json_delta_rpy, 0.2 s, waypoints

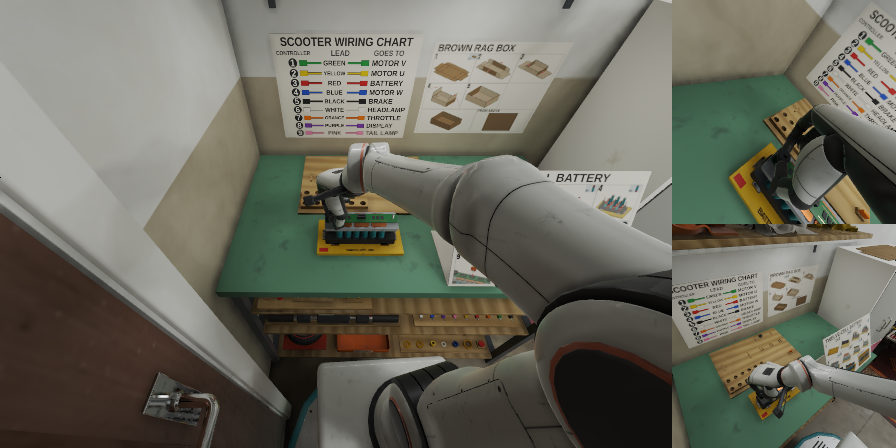R 523 138 94, 1 1 -100, 95 32 1, 8, tips 26 46 154, 25 87 156, 9 64 89, -14 61 79, -31 59 72. Base. Camera 19 153 635, 66 -4 -75, -5 -100 0

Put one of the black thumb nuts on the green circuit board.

{"arm": {"position": {"x": -2.5, "y": -1.2, "z": 0.3}, "rotation": {"roll": -0.6, "pitch": 0.0, "yaw": -8.0}, "grip": 0.00, "thumb": {"thumb_x": -0.7, "thumb_y": 7.6, "thumb_z": -2.9}, "index": {"index_x": 1.6, "index_y": -10.3, "index_z": -4.4}, "middle": {"middle_x": 0.0, "middle_y": 0.3, "middle_z": 0.8}, "ring": {"ring_x": -0.2, "ring_y": 0.4, "ring_z": -0.4}, "little": {"little_x": 0.6, "little_y": 0.0, "little_z": 0.0}}, "base": {"forward": 0.1, "left": 0.1, "turn_left": 0.0}}
